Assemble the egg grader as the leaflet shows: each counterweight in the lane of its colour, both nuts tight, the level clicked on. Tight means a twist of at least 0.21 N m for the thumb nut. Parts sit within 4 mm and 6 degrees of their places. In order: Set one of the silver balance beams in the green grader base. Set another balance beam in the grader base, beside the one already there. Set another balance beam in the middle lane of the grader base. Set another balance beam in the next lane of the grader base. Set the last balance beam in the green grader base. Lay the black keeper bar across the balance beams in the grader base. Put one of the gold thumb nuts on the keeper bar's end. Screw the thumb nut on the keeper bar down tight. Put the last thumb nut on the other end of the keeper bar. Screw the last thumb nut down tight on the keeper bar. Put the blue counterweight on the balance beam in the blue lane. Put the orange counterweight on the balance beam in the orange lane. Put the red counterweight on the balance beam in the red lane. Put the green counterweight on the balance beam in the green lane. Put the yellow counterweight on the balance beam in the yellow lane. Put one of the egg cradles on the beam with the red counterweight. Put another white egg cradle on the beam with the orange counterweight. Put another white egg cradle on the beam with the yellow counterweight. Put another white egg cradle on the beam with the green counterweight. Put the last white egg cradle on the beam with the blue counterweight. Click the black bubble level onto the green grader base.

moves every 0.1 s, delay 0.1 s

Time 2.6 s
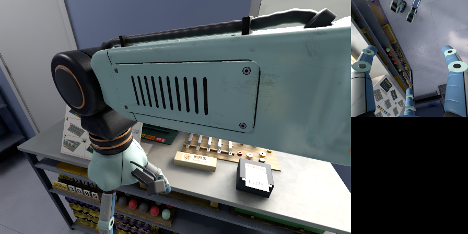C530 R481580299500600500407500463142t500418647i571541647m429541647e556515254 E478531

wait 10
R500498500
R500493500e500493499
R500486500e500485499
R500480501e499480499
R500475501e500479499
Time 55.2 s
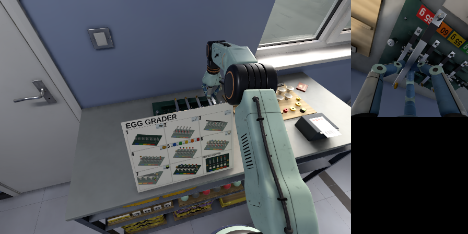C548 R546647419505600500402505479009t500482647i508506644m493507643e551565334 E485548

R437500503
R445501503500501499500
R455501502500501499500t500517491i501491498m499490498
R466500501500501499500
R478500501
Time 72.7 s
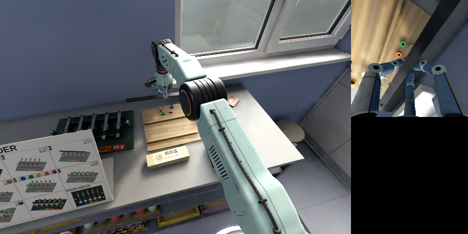C548 R486643416497600507479492597020t500476647i512509644m488509644e522575331 E485548

R457499478498502500500
R465500481499502501500t500514494i500491498m500491498
R475499487499501501500
R484499492499501500500
R492501496
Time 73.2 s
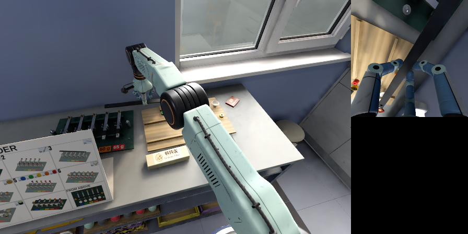C548 R465643404497600504482495598020t500476647i512508644m488509644e511578327 E485548

hold
R500499500
R500499500
hold
B500502500
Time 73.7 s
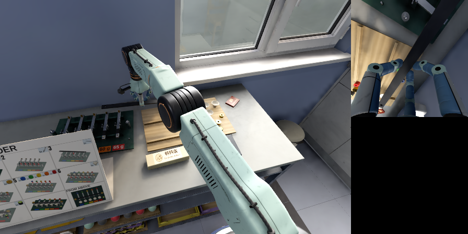C548 R462643403497600504483496598020t500476647i512508644m488509644e509580327 E485548

B499507500
B499511500
B499516500
B498520499
Ri501491498m499492498 B498523499
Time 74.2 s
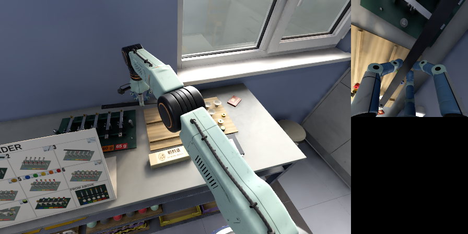C548 R462643403497600504483496598020t500476647i512508644m488509644e509580327 E485548

B498526499
B497530500
B497532500
B497535499
B497537499
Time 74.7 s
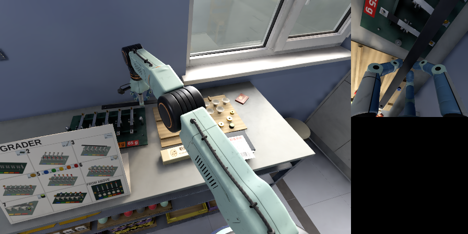C548 R462643403497600504483496598020t500476647i512508644m488509644e509580327 E485548

B496537499
B496537499
B497537499
B497537499
B497536499
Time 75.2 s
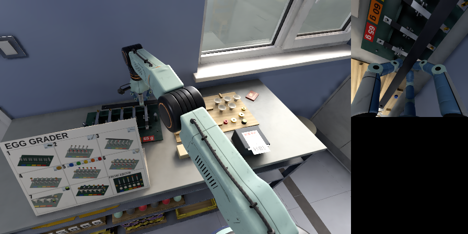C548 R462643403497600504483496598020t500476647i512508644m488509644e509580327 E485548

B497534499
B497532500
B497529500
B497526499
B498522499
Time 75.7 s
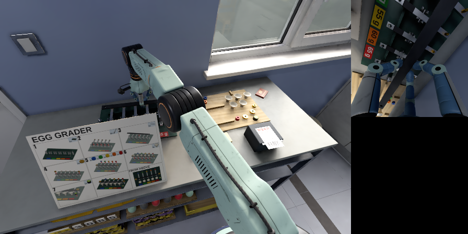C548 R463643403497600504483496598020t500476647i512508644m488509644e509580327 E485548

B499519500
B499515500
B499510500
B499505500
hold
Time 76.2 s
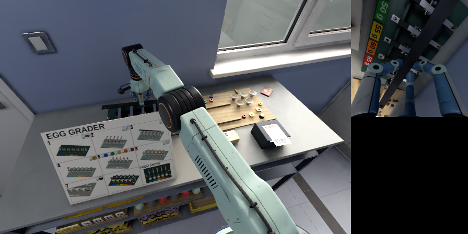C548 R463643403498600504483496598020t500476647i512508644m488509644e510579327 E485548

hold
hold
hold
hold
R499505499
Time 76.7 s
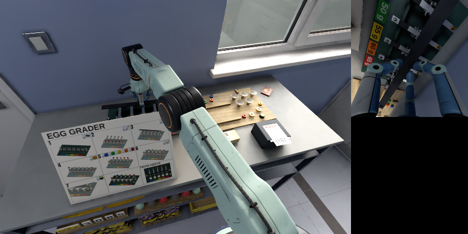C548 R462643403497600504483496598020t500476647i512508644m488509644e509580326 E485548

R498512498
R497517498500499500500
R497519497
R497518497500499500500
R498512498
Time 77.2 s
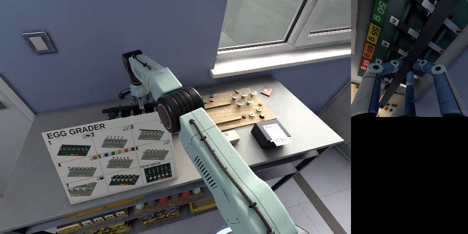C548 R461650402497600504482496598020t500476647i512508644m488509644e509580326 E485548

R499506499
hold
hold
R501503499500500501500
R502505499
